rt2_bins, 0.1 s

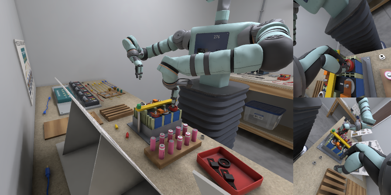R 392 -215 206, 0 0 -100, 17 99 0, 15, tips 13 20 104, 13 58 105, 5 36 62. L 371 49 126, 0 0 -100, 81 58 0, 4, tips 14 -28 104, 13 -52 105, 5 -37 55. Base. Camera 832 476 378, -55 -76 -34, -81 58 2

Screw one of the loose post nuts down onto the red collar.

0 128 128 128 128 128 128 209 128 128 128 128 128 128 128 128 128 128 128 128 128 128 171 238 128 128 128 128 128 128 128 128 128 128 128 128
